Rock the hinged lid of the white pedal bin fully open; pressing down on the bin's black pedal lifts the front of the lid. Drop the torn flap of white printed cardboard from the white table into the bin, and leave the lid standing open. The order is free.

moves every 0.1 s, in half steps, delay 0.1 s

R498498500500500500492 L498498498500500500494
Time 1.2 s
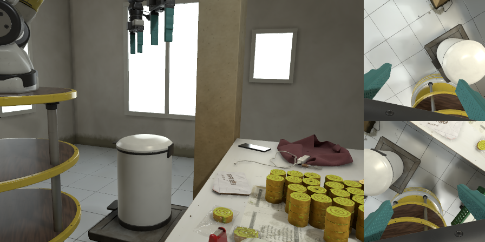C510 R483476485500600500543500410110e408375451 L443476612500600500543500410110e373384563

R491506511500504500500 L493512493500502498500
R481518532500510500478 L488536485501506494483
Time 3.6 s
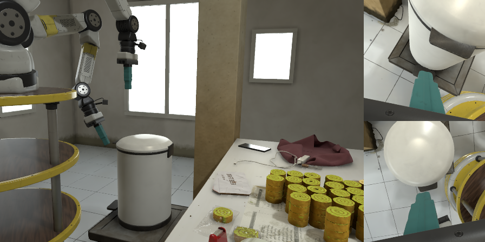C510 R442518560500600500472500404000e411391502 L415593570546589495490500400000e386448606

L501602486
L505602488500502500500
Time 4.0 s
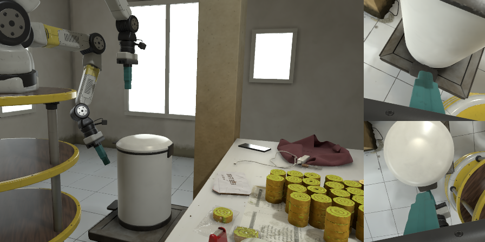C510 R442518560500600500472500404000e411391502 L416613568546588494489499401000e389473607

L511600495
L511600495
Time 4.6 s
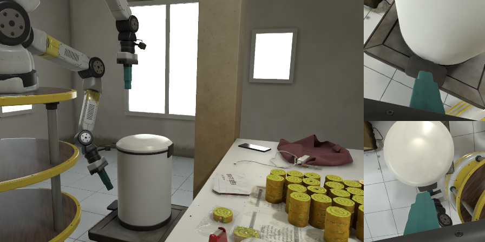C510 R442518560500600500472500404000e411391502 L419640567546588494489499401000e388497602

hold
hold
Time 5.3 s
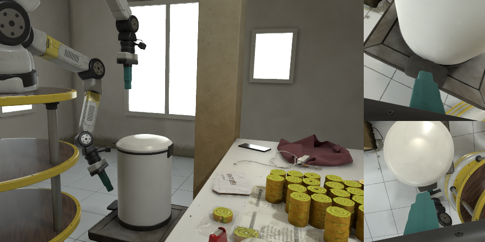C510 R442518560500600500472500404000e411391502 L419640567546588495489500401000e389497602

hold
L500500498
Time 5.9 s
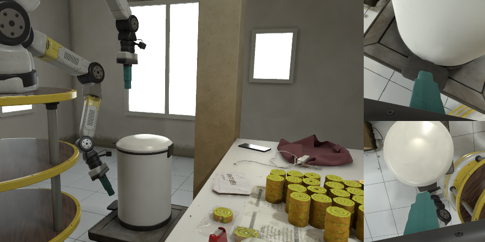C510 R442518560500600500472500404000e411391502 L422648565547588496491500400000e389505598

L509540493
L502528496
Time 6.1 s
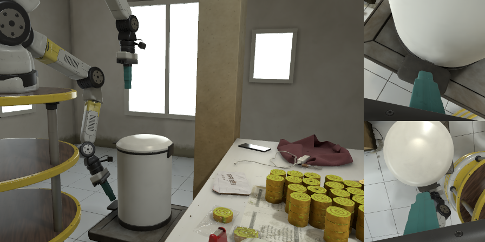C510 R442518560500600500472500404000e411391502 L423654565547588496492500400000e389510596

L500522500
L498522500
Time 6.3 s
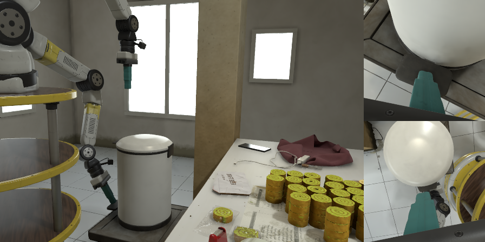C510 R442518560500600500472500404000e411391502 L423655564547588496492500400000e388512595

L498528500
L496534500
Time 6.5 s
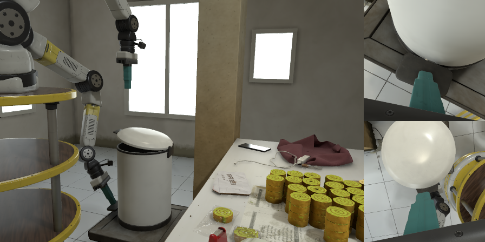C510 R442518560500600500472500404000e411391502 L423657564548588496492500400000e388513594

L496534500
L496532500
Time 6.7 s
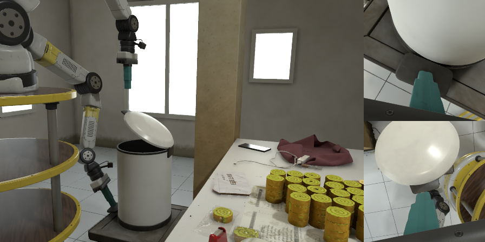C510 R442518560500600500472500404000e411391502 L423660564548588496492500400000e387516593

L496524500
hold
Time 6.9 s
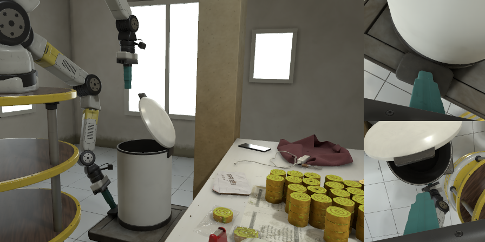C510 R442518560500600500472500404000e411391502 L423662564548588496492500400000e386518592

hold
hold
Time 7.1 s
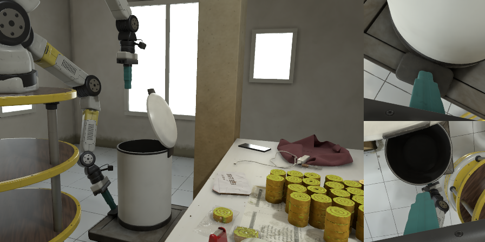C510 R442518560500600500472500404000e411391502 L423662564548588496492500400000e386518592

R521504490
R546508485500498500500
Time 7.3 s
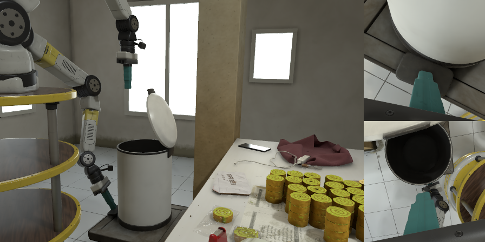C510 R444518559500600500472500404000e412392501 L423662564548588496492500400000e386518592

R564510480
R573510477502498500500
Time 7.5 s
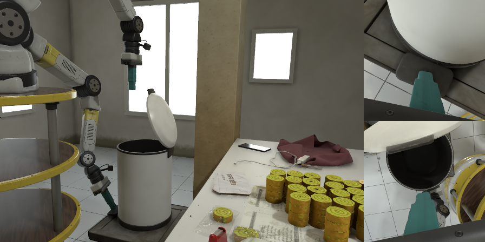C510 R453520557500600500473500404000e416394501 L423662564548588496492500400000e386518592

R573508475502496500500
R567506477
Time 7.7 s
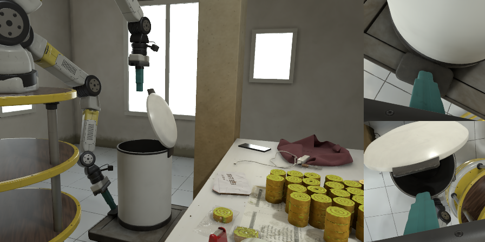C510 R461521554499600500475500403000e421396500 L423662564548588496492500400000e386518592

R562502482
R560500482
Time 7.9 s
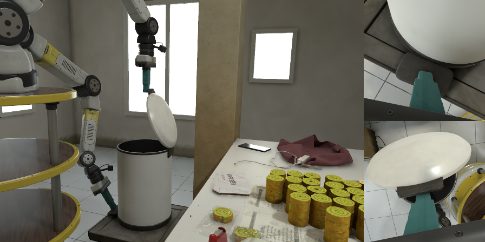C510 R468521553499600500475500403000e424397498 L423662564548588496492500400000e386518592

R560504480
R560502482
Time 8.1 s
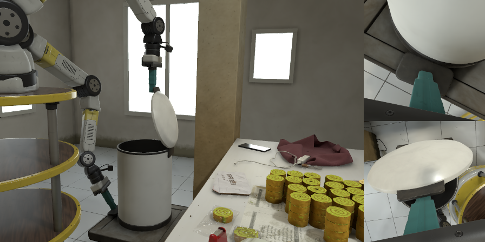C510 R473521551500600500475500403000e427399498 L423662564548588496492500400000e386518592

R558500484
R554500483 L492506501
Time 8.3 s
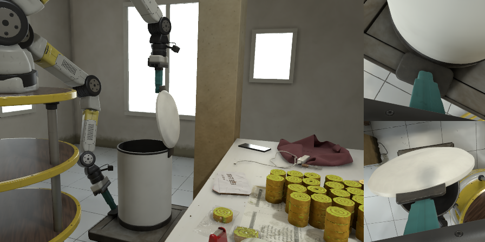C510 R480521549500600500475500403000e431402497 L423662564548588496492500400000e386518592

R544498486
R531498489
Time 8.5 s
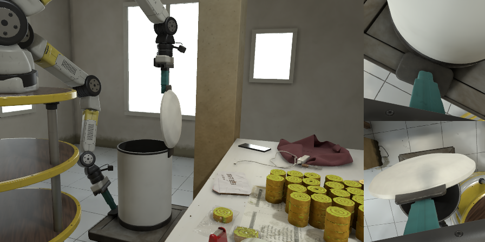C510 R485521548500600500475500403000e433404496 L423662564548588496492500400000e386518592

R527498493
R523498492
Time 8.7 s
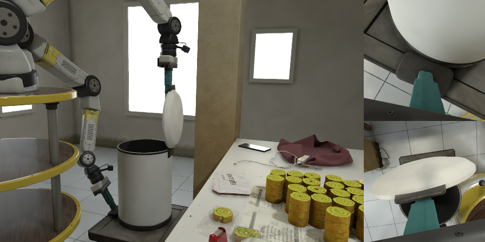C510 R488521547500600500475500403000e435405496 L423662564548588496492500400000e386518592

R513500495
hold
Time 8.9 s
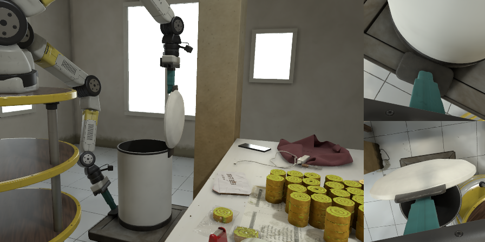C510 R490521547500600500475500403000e436405496 L423662564548588496492500400000e386518592

hold
R498498498
R497498494 L492502501
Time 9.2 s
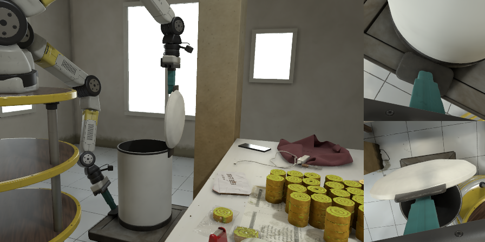C510 R490521547500600500475500403000e435405496 L423662564548588496492500400000e386518592

R486498476505506494500 L490484501e501486510
R474496457509512491500 L490462501
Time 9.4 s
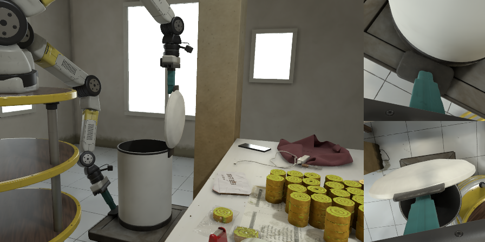C510 R488521543503600502472503404000e434403494 L422659565547588496492500400000e385517593

R462494436513518487500 L488446503
R456498417516522484500 L481440504500500500530
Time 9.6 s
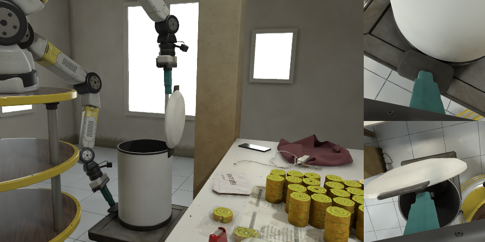C510 R484521536508599508465510407000e430396489 L421653565547588496492500400000e386512596

R459500409516522482500 L469432507
R469506406516524482540 L457424510500500500540
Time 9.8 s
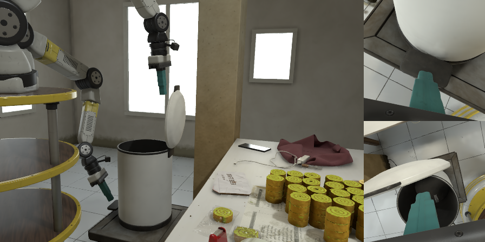C510 R481521528515598512460517410000e424389482 L418647566547588497492500400008e386505600

R488514402518524484540 L448420513500500500540
R504522402518524484540 L442420514500500500540
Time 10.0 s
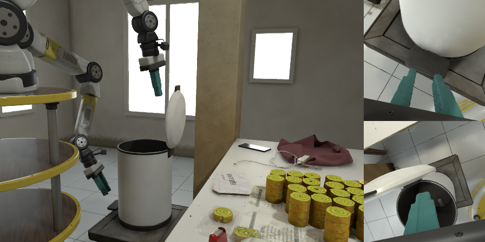C510 R479523518522596517453525416000e422386476 L412639567547588497492500400048e384498604

R520530406516524484540 L440422514500500500540
R531538411516524482540 L444424514500500500540
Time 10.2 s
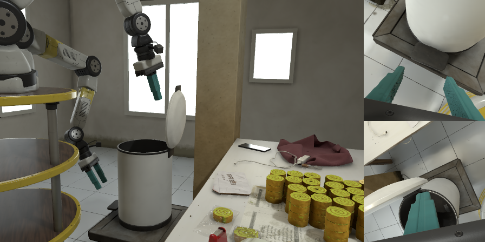C510 R482527505532592521446536424027e424385471 L404628569547588497492501400098e381491608

R538550420518524482540 L457438510500500500522e465448527
R543560432518524482540e577554472 L467458505e472466519
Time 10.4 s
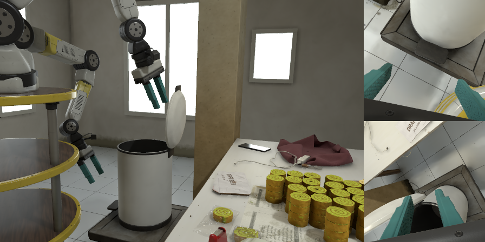C510 R485532498539589523443543430057e431389466 L400623570547588497492501400110e378484611

R550570449518524482540e585572491 L484480502e485484509
R554578463518524482533 L496494502e496494502
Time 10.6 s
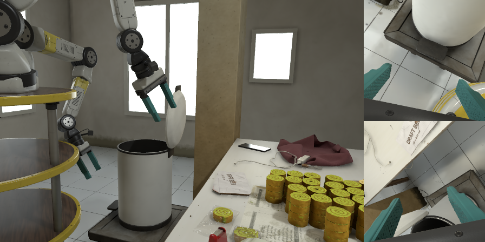C510 R492542491549584525439553441106e440396464 L398620571547588497492501400110e376482612

R555582472516522482500 Le500498500
R555584477516522482500
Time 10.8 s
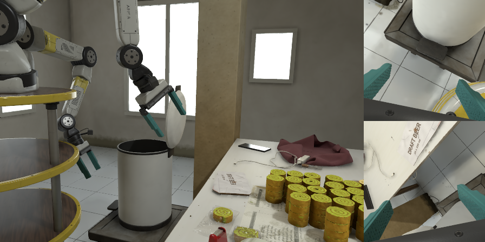C510 R499551488556579526438560450110e450407464 L398620571547588497492501400110e376482612

R555584477518524482500
R555584475518524482500
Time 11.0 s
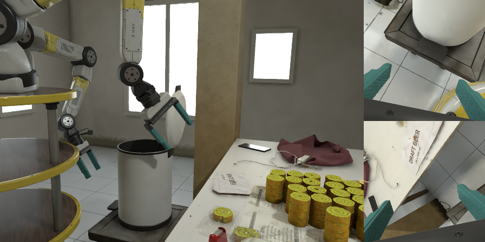C510 R505561485564573525438568460110e458420463 L398620571547588497492501400110e376482612

R555584477516522482500
R553584477516522482500
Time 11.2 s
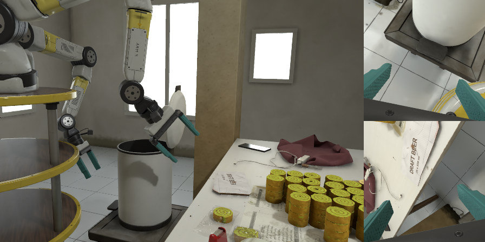C510 R509568483569568524440572467110e465433461 L398620571547588497492501400110e376482612

R553584477516524482500e535630490
R551580477516522482500e525624491
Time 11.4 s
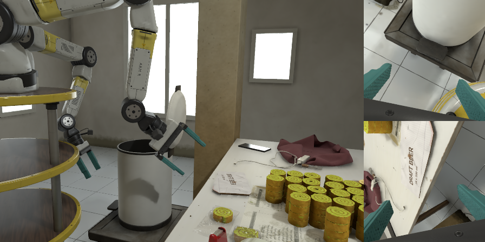C510 R517579480577561521443580480110e469447459 L398620571547588497492501400110e376482612

R540564482514516485500
R527544489509512491500
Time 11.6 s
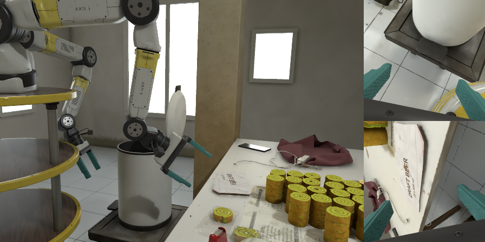C510 R521586478581556519446583487110e471459457 L398620571547588497492501400110e376482612

R515522495505506494500
hold
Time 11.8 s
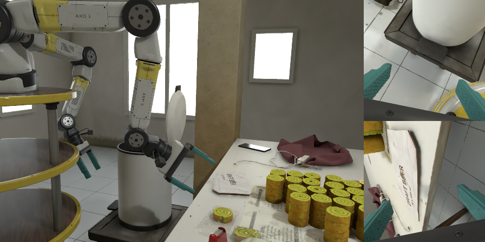C510 R522588478582554518447584489110e471463456 L398620571547588497492501400110e376482612

hold
hold
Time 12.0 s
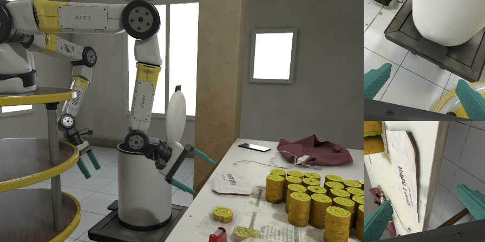C510 R522588478582554519447584488110e471463456 L398620571547588497492501400110e376482612

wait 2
R500498502
hold
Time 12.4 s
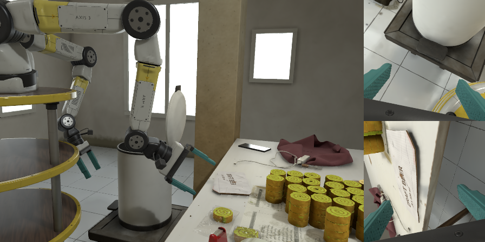C510 R522588478582554519447584488110e471463457 L398620571547588497492501400110e376482612

hold
R500498500
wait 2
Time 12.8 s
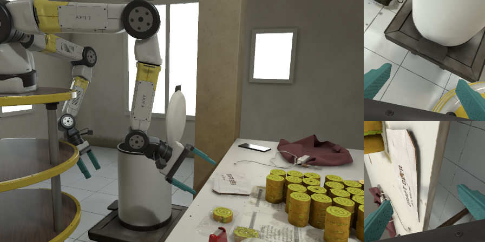C510 R522588478582554519447584488110e471463457 L398620571547588497492501400110e376482612

R515510495500502500500
R533520491500506500500
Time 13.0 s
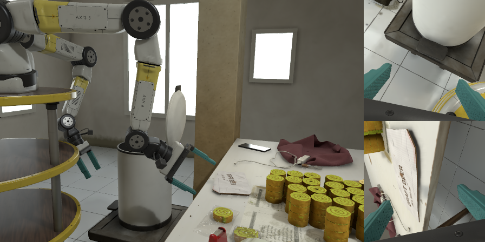C510 R524589478582554518447584489110e471464457 L398620571547588497492501400110e376482612

R543526488500506500500
R546528487500506500500
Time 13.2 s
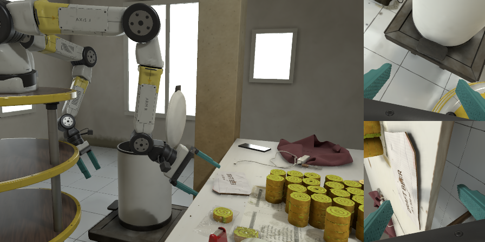C510 R530593476583554516447584490110e471467456 L398620571547588497492501400110e376482612

R541528488500506500500
R533526489500504500500
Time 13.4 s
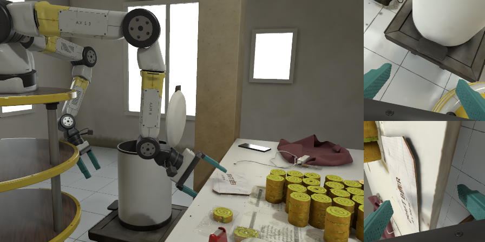C510 R534595476583554514446584491110e471471456 L398620571547588497492501400110e376482612

R523524490
R513522493500502500500
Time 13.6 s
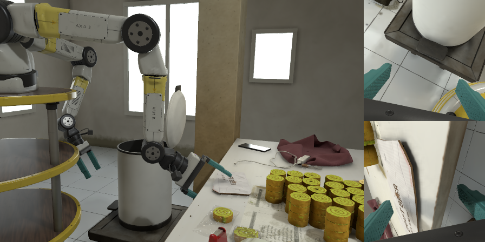C510 R537599474583554513446584492110e471474456 L398620571547588497492501400110e376482612

R508520497
R502518498
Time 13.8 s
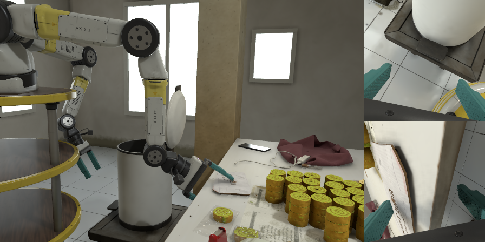C510 R538600474583554513447584492110e471477456 L398620571547588497492501400110e376482612

R486512503
R467512509
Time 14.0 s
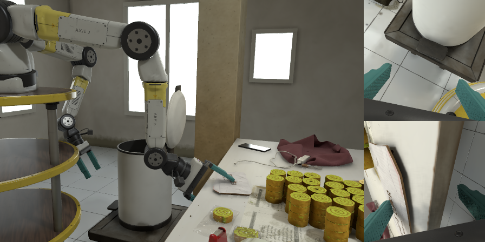C510 R537601475584552513448585492110e470478456 L398620571547588497492501400110e376482612

R454510513e498500520
R450510515
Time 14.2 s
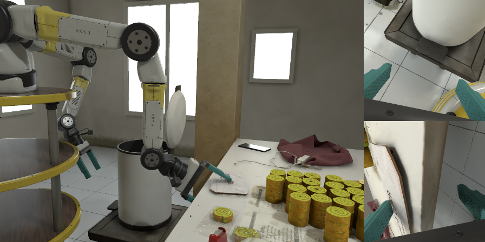C510 R534601476584552513448585492110e470478457 L398620571547588497492501400110e376482612

R448510517
R448510515
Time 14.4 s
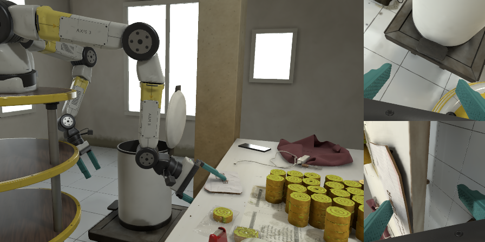C510 R528601478584552513448585492110e470478459 L398620571547588497492501400110e376482612

R452510513
R459508512
